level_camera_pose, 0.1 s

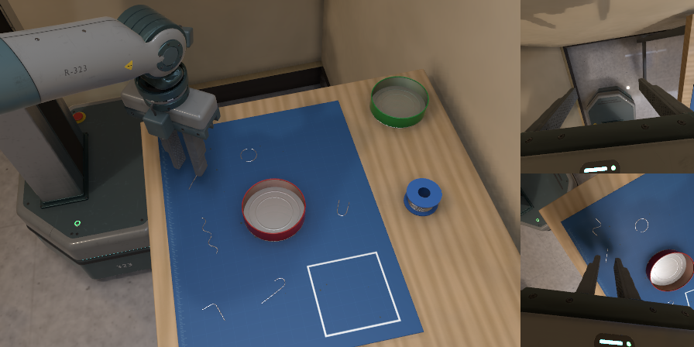R -162 683 484, 1 100 0, 91 0 -40, 29. L 69 524 995, 0 100 0, 19 0 -98, 128. Camera 734, -6 83 56, 100 7 0
R460671371501600500591500460029 L517631499500600500519500402128

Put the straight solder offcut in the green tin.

R460673371
